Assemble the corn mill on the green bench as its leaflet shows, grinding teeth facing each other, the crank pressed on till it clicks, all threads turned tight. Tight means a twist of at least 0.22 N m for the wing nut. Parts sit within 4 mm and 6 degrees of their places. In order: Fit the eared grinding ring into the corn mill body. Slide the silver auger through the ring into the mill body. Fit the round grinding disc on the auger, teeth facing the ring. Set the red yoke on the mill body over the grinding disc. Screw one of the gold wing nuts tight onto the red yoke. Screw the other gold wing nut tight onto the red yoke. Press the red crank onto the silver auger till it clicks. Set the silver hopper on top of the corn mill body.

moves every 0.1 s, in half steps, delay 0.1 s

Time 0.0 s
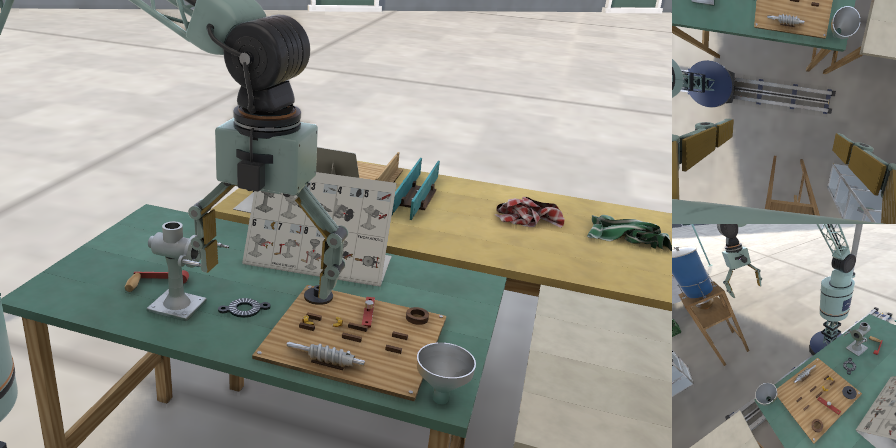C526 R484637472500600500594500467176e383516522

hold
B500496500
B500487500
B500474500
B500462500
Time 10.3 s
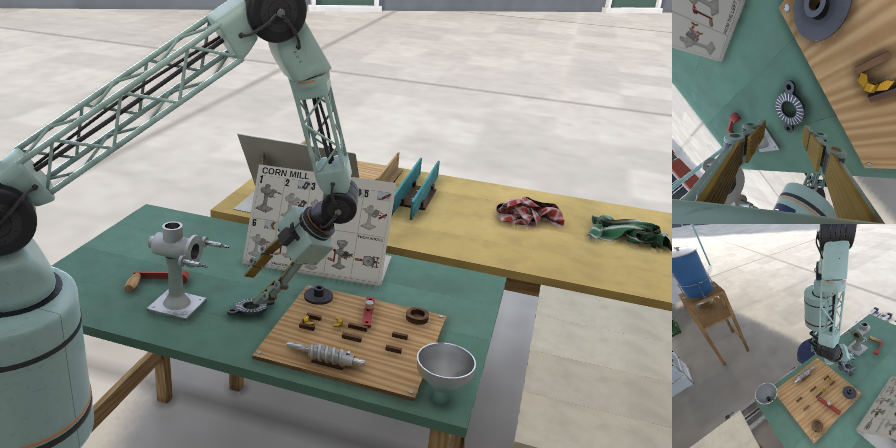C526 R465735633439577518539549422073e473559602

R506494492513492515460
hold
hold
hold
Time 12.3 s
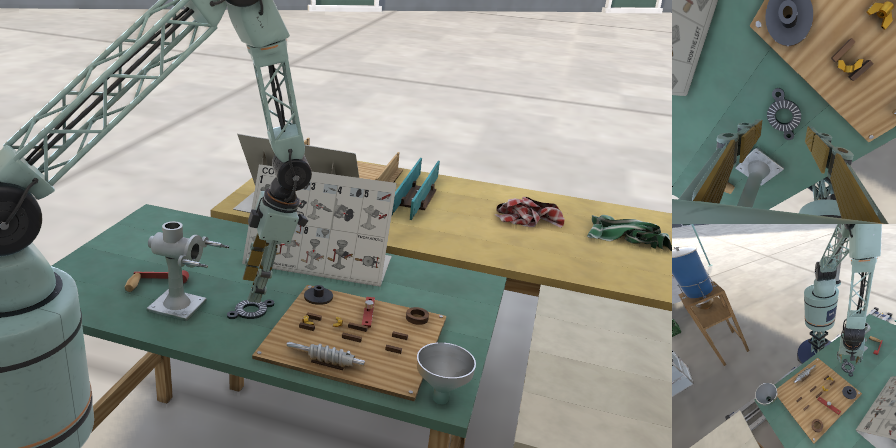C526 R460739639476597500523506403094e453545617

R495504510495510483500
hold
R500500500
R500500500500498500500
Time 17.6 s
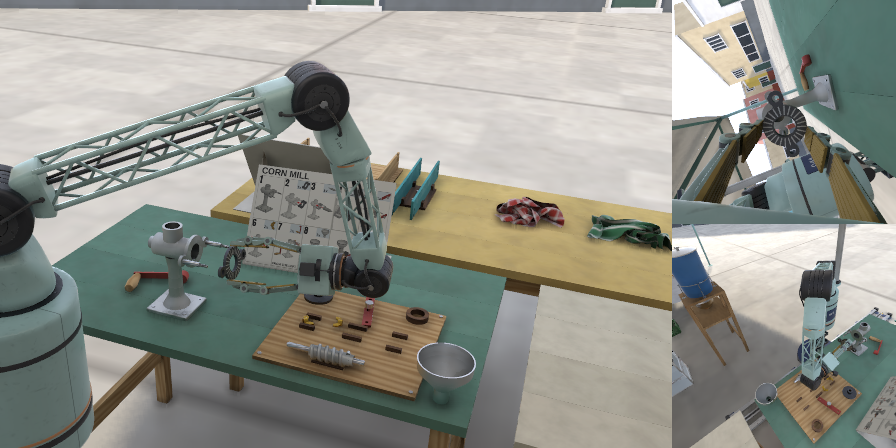C526 R452716625402503520494589454083e496600596

R473494509507500510500
R481498506
hold
hold
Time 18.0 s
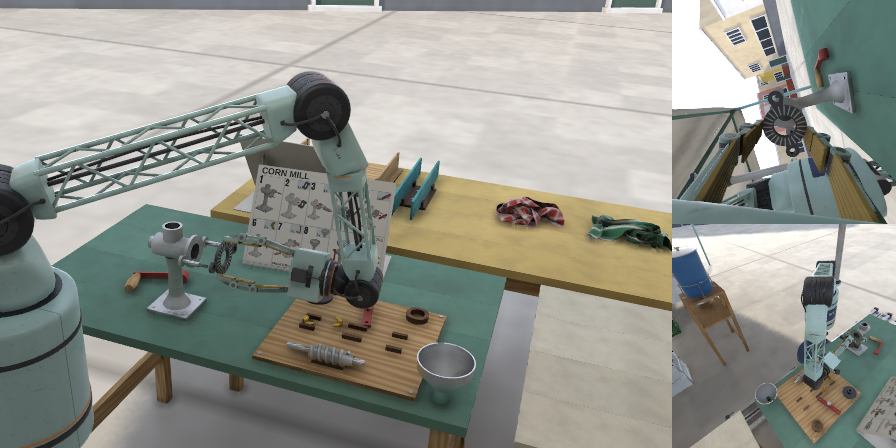C526 R448715626402495521487591460083e497606598

hold
R491500502
R483500508501500501500
R478498509
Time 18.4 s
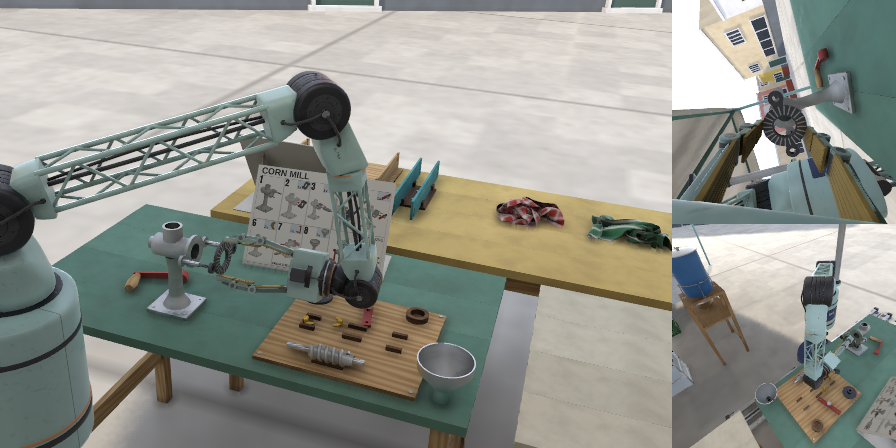C526 R447715627402495521487591460083e497606598

R477498507
R473500509
R468500513
R467498511
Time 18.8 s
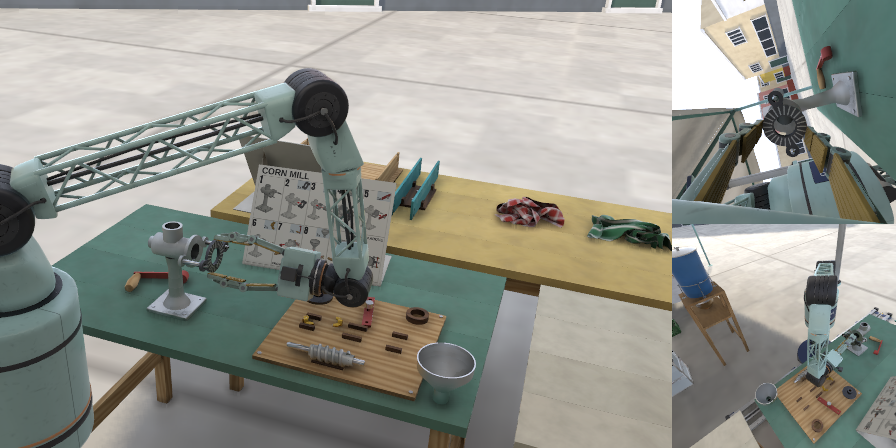C526 R441715629402494521486591460083e496605601

R467498511
R467500511
R467500511
R471498510
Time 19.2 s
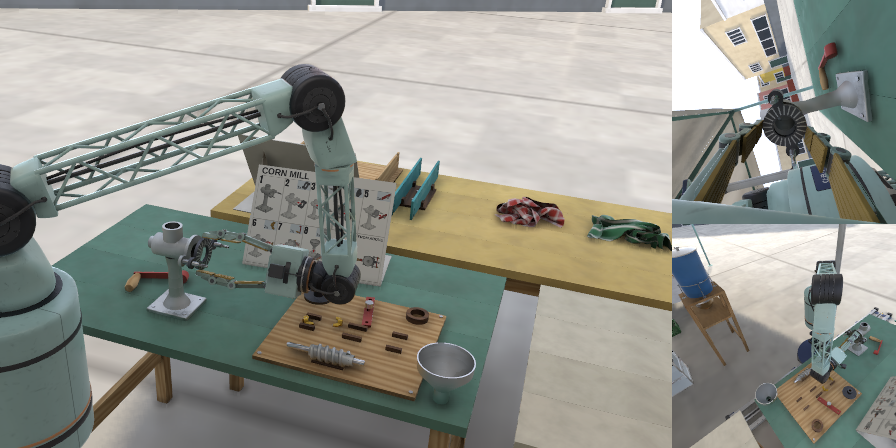C526 R432715632402494521486591460083e494604606

R480498508
R490498504
hold
R497500500
hold
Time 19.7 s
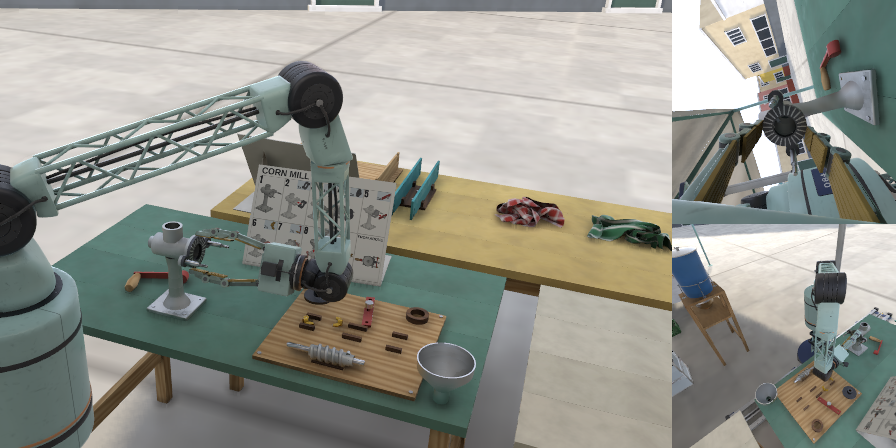C526 R430715633402495521487591460083e493603607

R497500500500498500512
hold
hold
hold
hold
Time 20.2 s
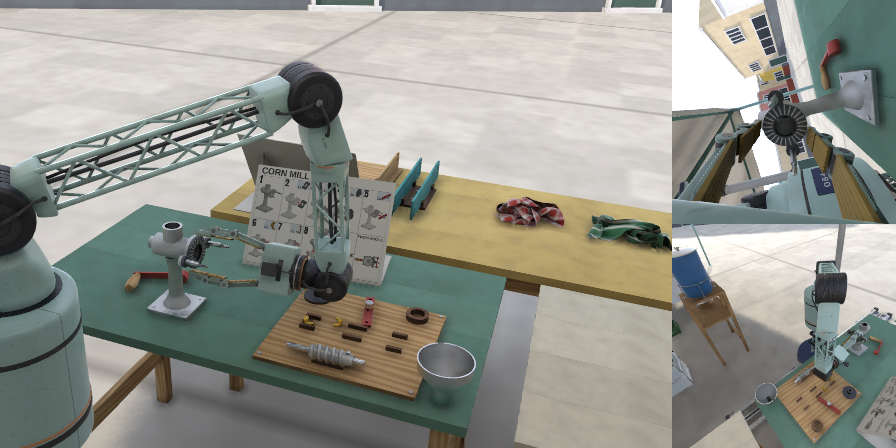C526 R429715633402495520487591460095e493603608

hold
hold
hold
R511500498
R529502496
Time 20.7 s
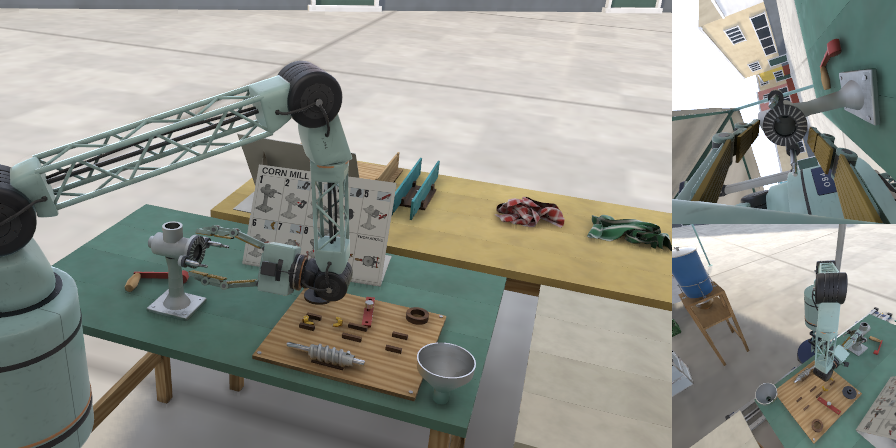C526 R429715633402495520487591460095e493603608

R550504490
R567506485499502499500
R581508473489504494500
R585512463477506486463
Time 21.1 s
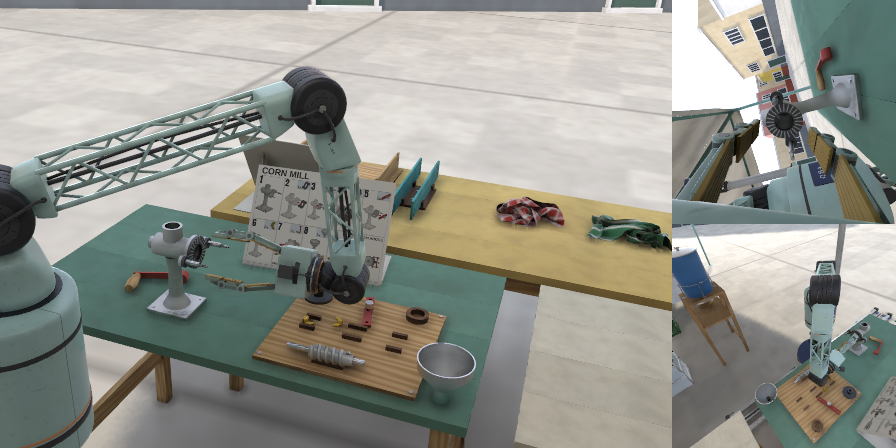C526 R442716630402497521488590459095e495605603

R584516456467510476500
R581518453459510470500
R579518450456510467500
R580520451456510467500
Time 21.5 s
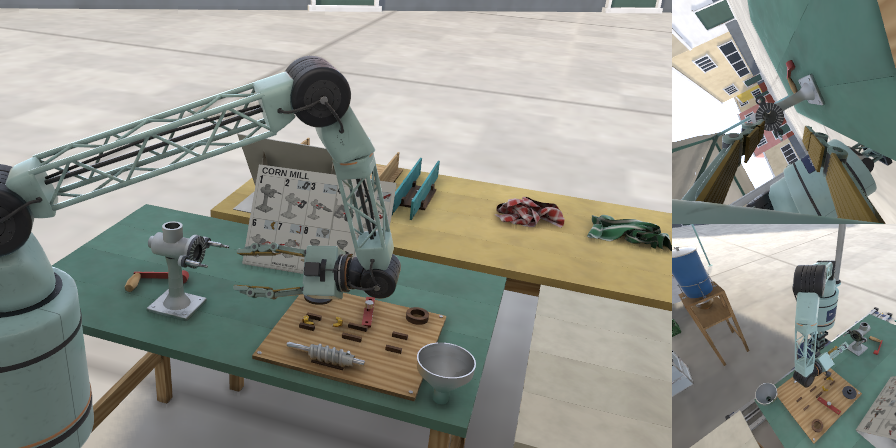C526 R460719620405519525499577436069e497596589

R580520448456512467500
R580520448456514464500
R582520447459516464500
R583520449459520464500
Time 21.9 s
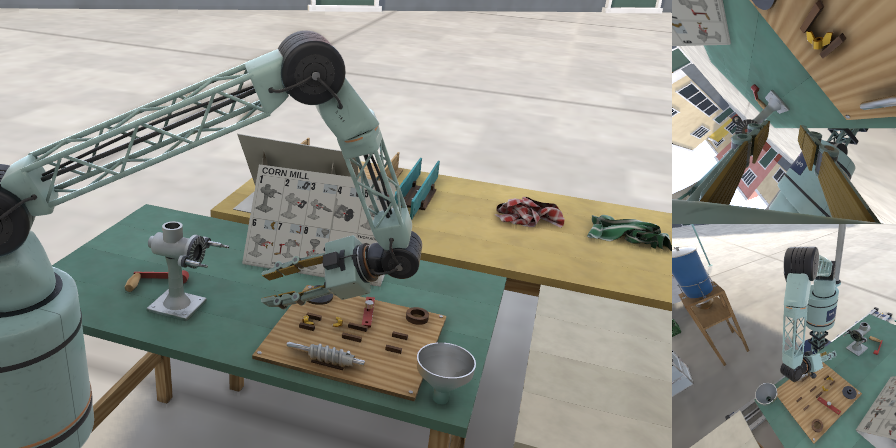C526 R478724609416548524505552415058e494582578

R585520447461522463500
R583518449462524461500
R582518450465526462500
R580518448468528462500
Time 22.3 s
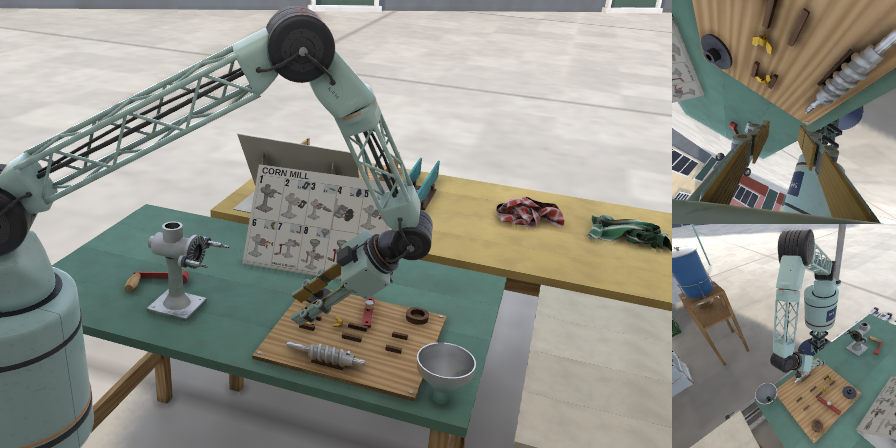C526 R496728597434572521498526404058e489569570

R582518450469530460500
R582518450469532460500
R576516453472530463500
R566512459475526466500
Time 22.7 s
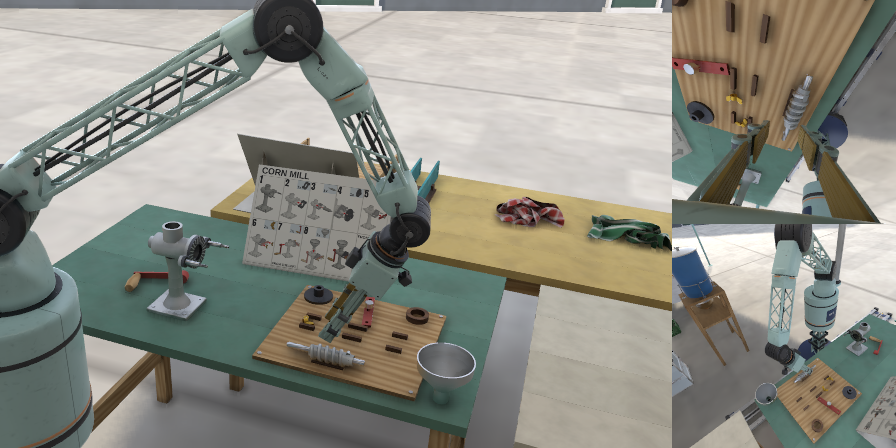C526 R514732586459590516479508403058e484559564

R548510470480518475500
R531506483487510482500
R515504492491504490500
hold
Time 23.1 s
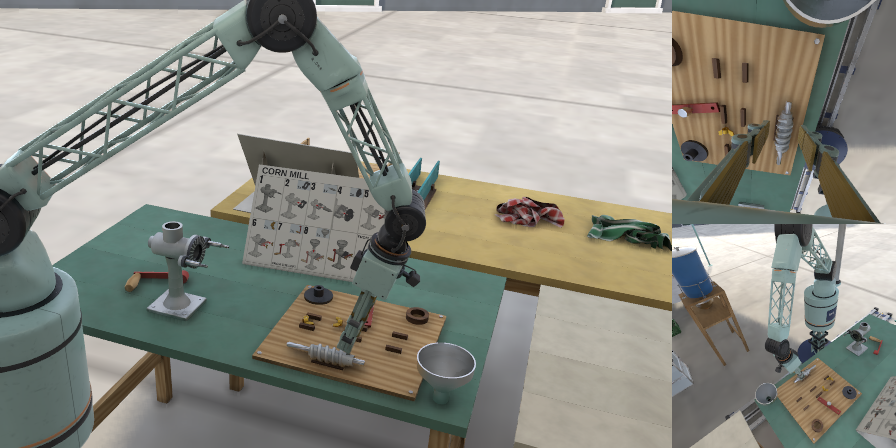C526 R523735580474596510467501406058e481555563

R500500500497500497500
hold
hold
R497508503
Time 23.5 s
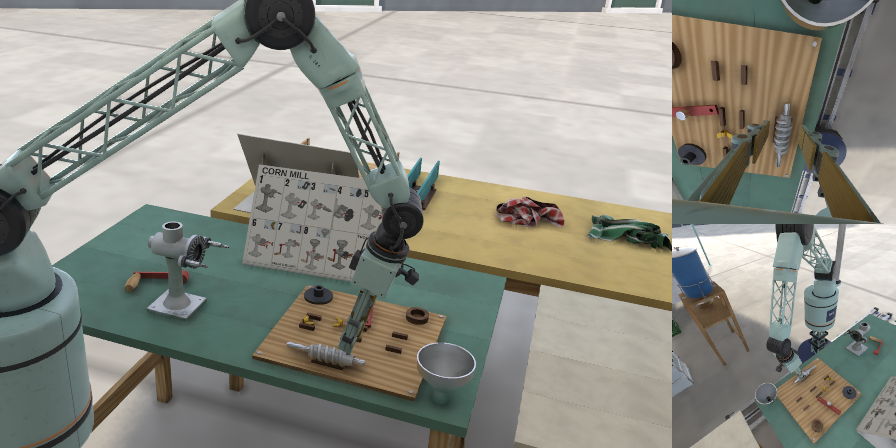C526 R523734580475597509467500406058e480554564

R494522503
R491538502
R489548502
R487546504
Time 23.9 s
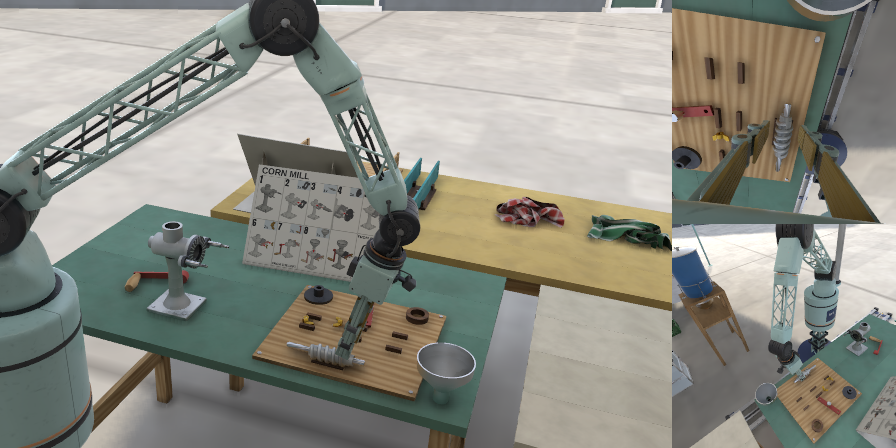C526 R522740581475597508467500405058e482557565

R489536502
R493526501
R496520501
R497510500
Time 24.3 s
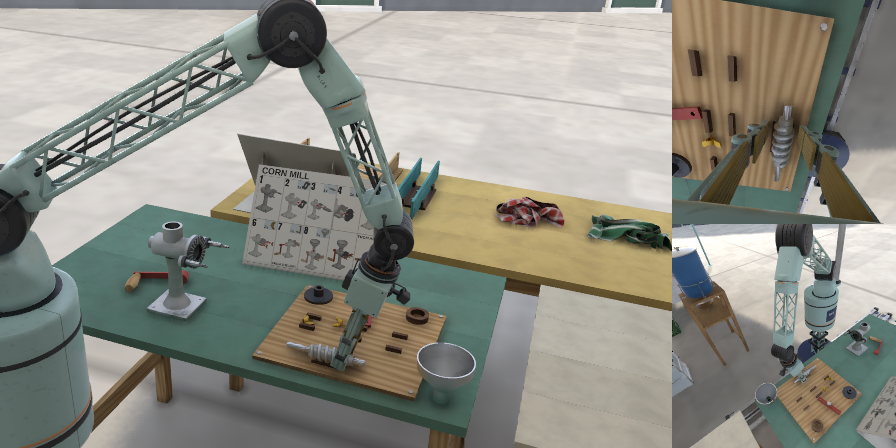C526 R520748581475596508467500406058e485562566

hold
R500500500
R501500501500500500460
R500500500500500500460
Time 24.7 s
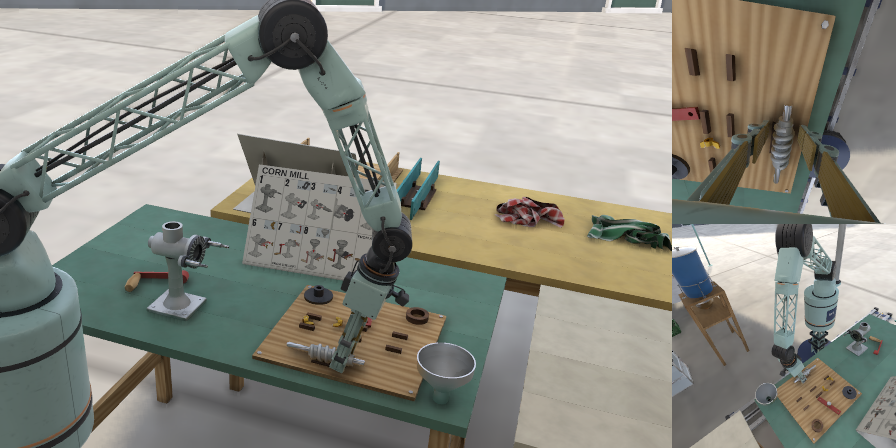C526 R520749581475597509467500406058e486563566

R500500500500500500460
R500500500500500500460
R500500500500500500490
R500500500500500500490
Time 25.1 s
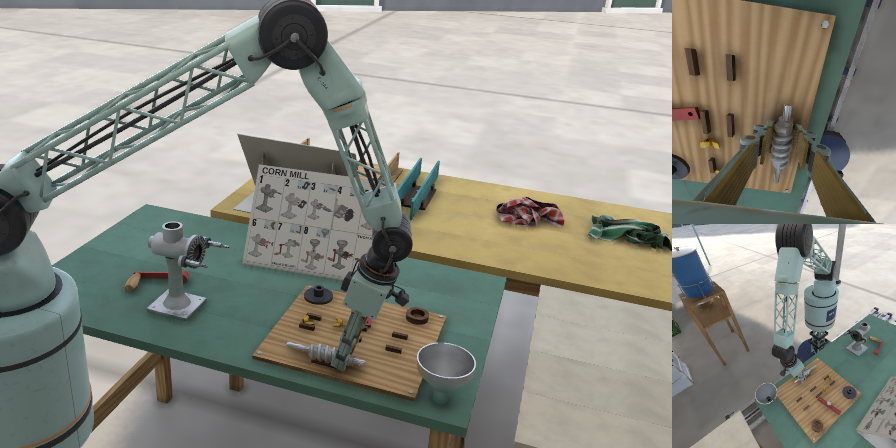C526 R520749581475597508467500406040e486563566

R500498500500500500490
R500492500
R503482500
R503466500500500500500
R501458499
R501460499
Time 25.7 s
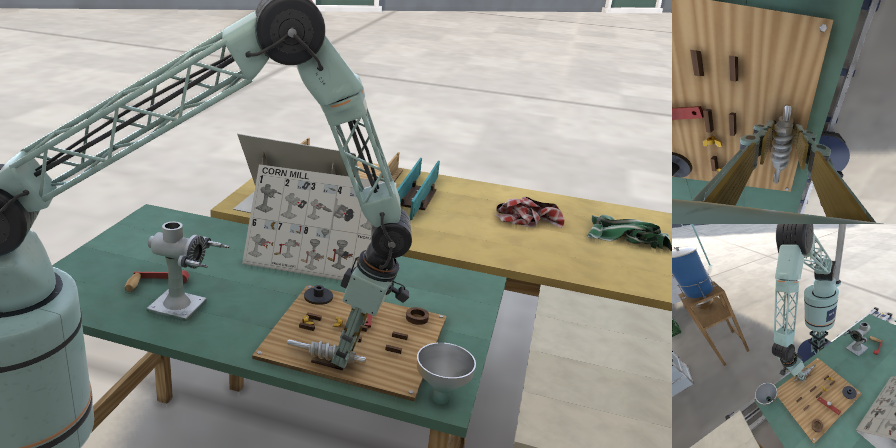C526 R520746581477597508467500406040e484560566

R503472500
R501484499
hold
R500496500
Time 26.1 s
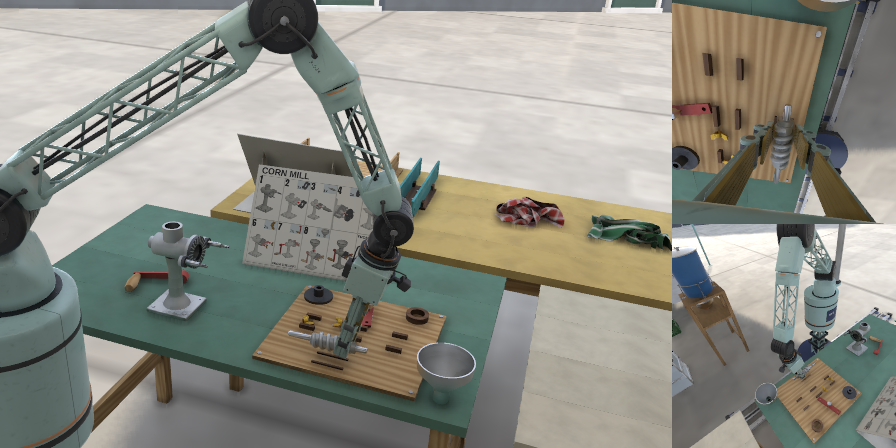C526 R520740581477597508467500406040e481556566

hold
R499496501
R491492505503500503500
R481484515
R465476527
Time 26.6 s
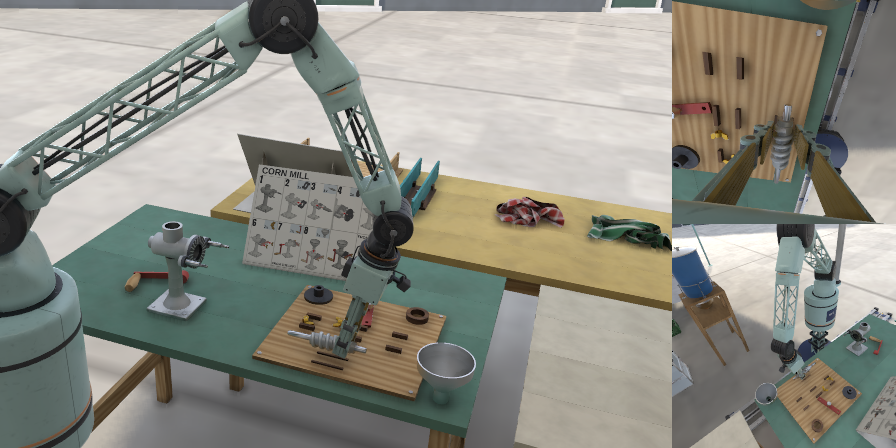C526 R520740582476597509467500406040e481556566

R449468539
R437460549
R428456555500500506500
R427454559
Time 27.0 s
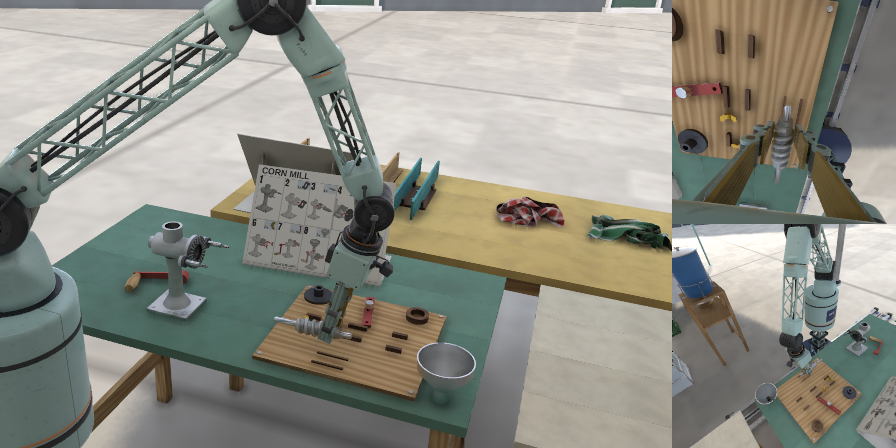C526 R507733591478597509467501406040e471545574

R427454559
R425454557
R425454557
R425454557503498506500
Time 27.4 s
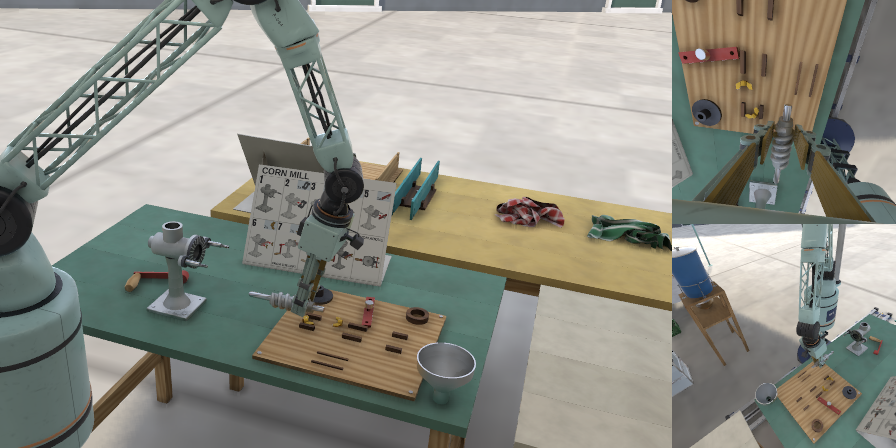C526 R492725603477597508467500406040e462537581

R425456557
R428458555
R433460551
R440468541
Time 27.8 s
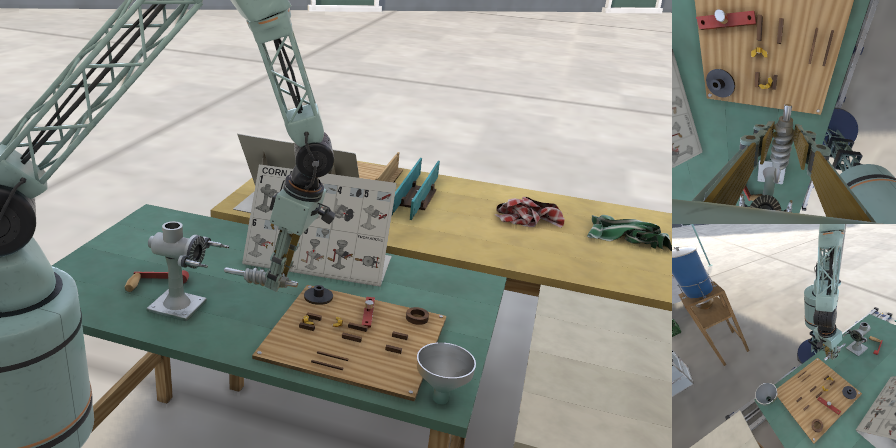C526 R476716615477597508467500405040e449527589

R449478530
R464488520
R474494513503500506500
R486498505
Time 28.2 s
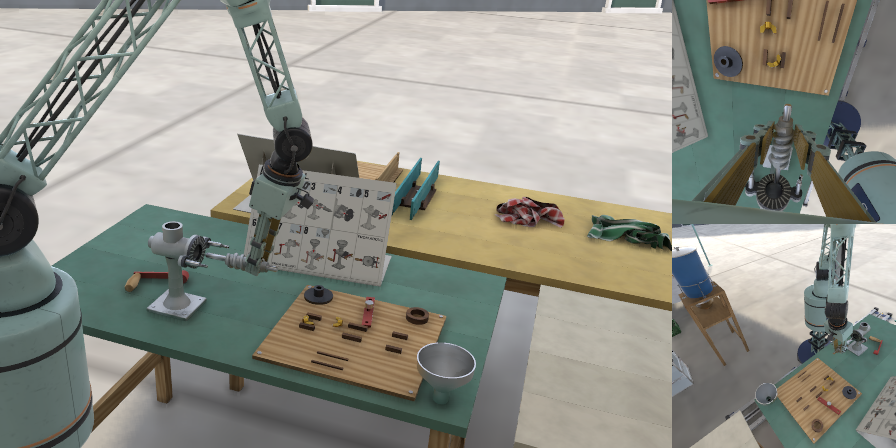C526 R464712622477597508467500405040e441522593

hold
R501496499
hold
R499496501
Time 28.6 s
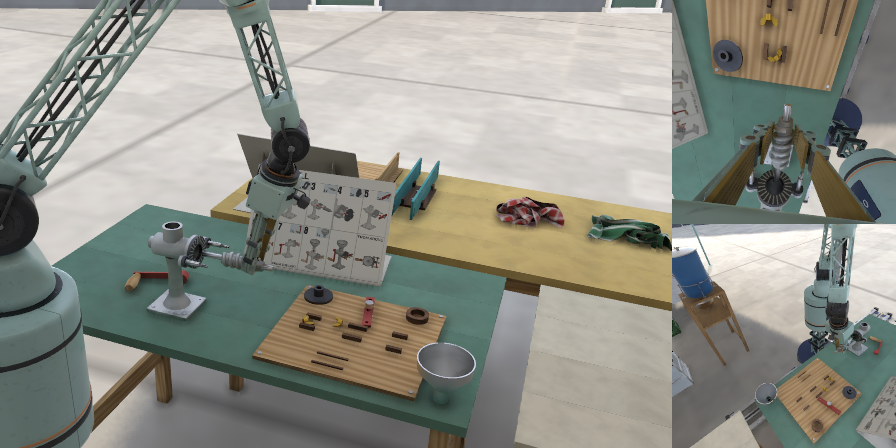C526 R463712623475596509468500405040e441523593

R490496504
R480494508
R465494513
R455496514
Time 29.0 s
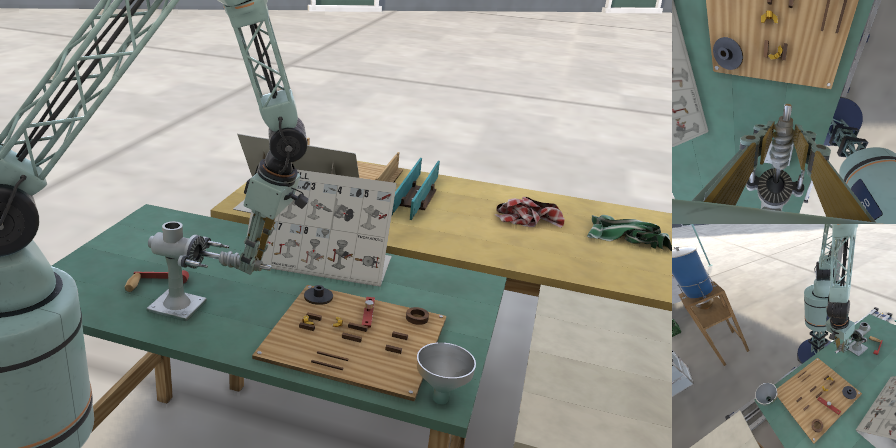C526 R460712624475597509467500405040e439522594

R453496516
R453494516
R457494515
R463494512
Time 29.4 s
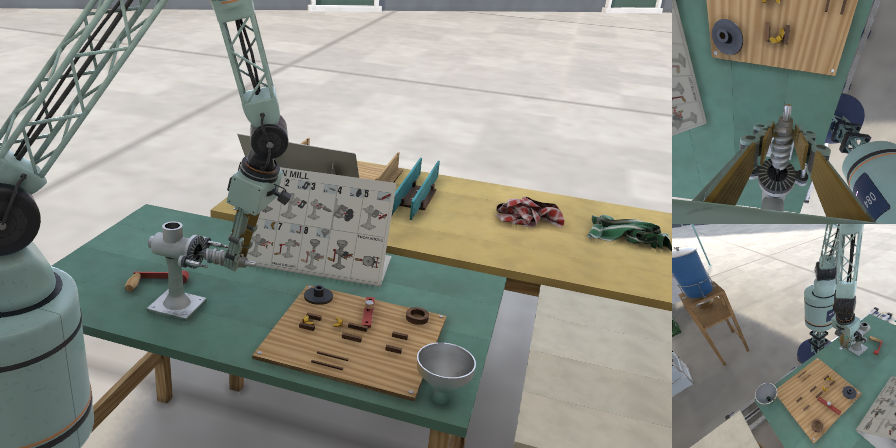C526 R450712627476597508467500405040e434520598

R463494512
R458496514
R455496516
R455494516
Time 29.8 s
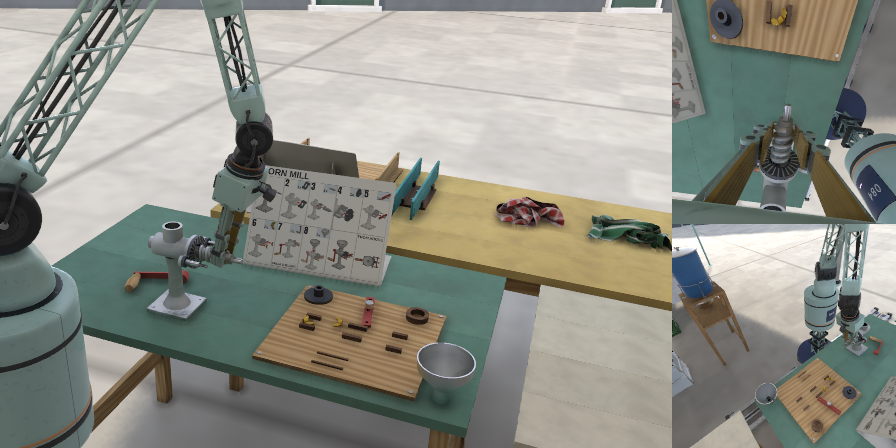C526 R441712631476597508467500405040e430519602

R463494512
R473496509
R487496504
hold
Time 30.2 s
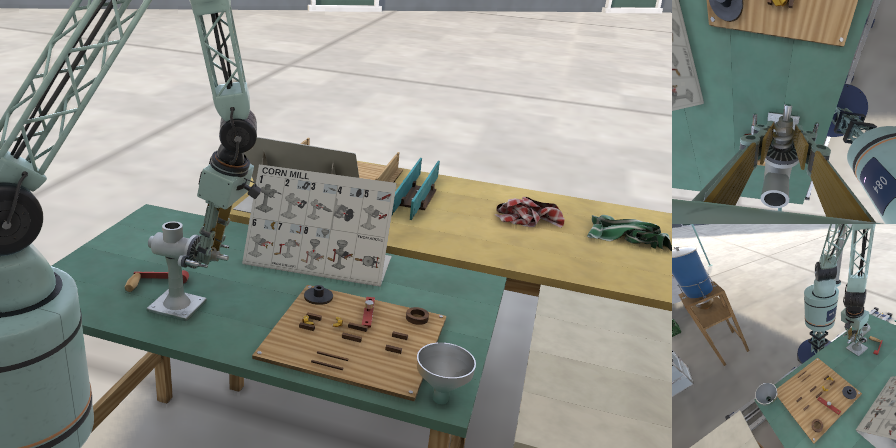C526 R432712634476597508467500405040e425517605

hold
hold
R500500500500502500510
hold
